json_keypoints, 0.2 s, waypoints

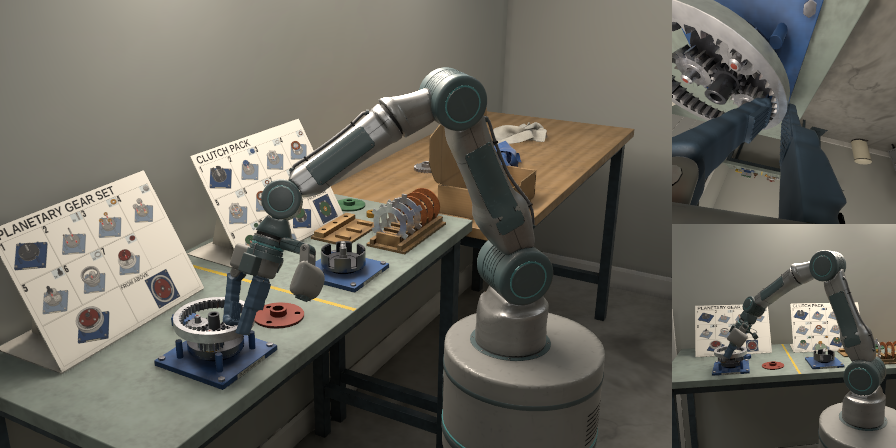R 397 479 93, 8 50 -86, -99 12 -2, 16. Base. Camera -450 1593 838, 46 -81 -36, -87 -49 -2
{"arm": {"points": [386.8, 419.3, 196.1, 414.6, 477.0, 93.1, 379.0, 481.4, 92.2]}, "base": [0.0, 0.0, 0.000]}

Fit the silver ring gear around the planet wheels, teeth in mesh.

{"arm": {"points": [387.0, 417.6, 188.5, 407.5, 476.1, 85.2, 387.6, 478.8, 84.8]}, "base": [-0.1, -0.9, 0.000]}
